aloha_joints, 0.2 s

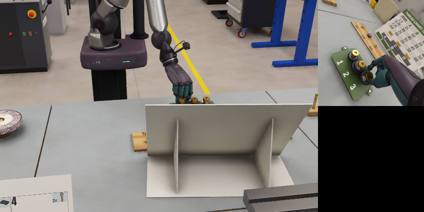R joints -69 33 -33 123 -44 -12 62, 404 293 62, 0 0 -100, 85 52 0, 2, tips 3 34 125, 27 58 125, 7 45 69, -10 42 62, -21 41 55. Torso joints 715. Base. Camera 1657 86 699, -88 8 -47, 9 100 0
[-1.204, 0.579, -0.570, 2.141, -0.774, -0.205, 1.077, 0.02, 0.003, 0.034, 0.125, 0.027, 0.058, 0.125, 0.007, 0.045, 0.069, -0.010, 0.042, 0.062, -0.021, 0.041, 0.055, 0.715, 0.000, 0.000, 0.000]

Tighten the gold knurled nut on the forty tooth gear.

[-1.204, 0.579, -0.570, 2.141, -0.775, -0.203, 1.078, 0.00, 0.016, 0.043, 0.123, 0.022, 0.046, 0.121, 0.007, 0.045, 0.069, -0.010, 0.042, 0.061, -0.021, 0.041, 0.056, 0.715, 0.000, 0.000, 0.000]
